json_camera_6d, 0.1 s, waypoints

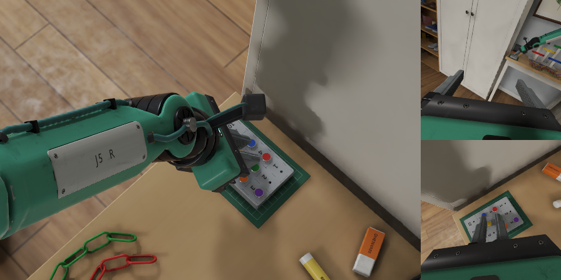R 45 15 917, 51 13 85, 39 85 -36, 18. L -496 -526 1014, 91 42 1, -36 79 -50, 110. Camera 886, 3 -40 -91
{"right": {"position": [0.045, 0.015, 0.917], "rotation": [0.767, -0.519, -0.378, 0.395, 0.845, -0.360], "gripper": 0.018}, "left": {"position": [-0.496, -0.526, 1.014], "rotation": [0.216, -0.448, -0.868, -0.363, 0.788, -0.497], "gripper": 0.110}}

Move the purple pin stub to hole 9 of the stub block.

{"right": {"position": [0.066, 0.060, 0.901], "rotation": [0.768, -0.514, -0.382, 0.393, 0.849, -0.353], "gripper": 0.018}, "left": {"position": [-0.497, -0.526, 1.014], "rotation": [0.215, -0.447, -0.868, -0.363, 0.789, -0.496], "gripper": 0.110}}
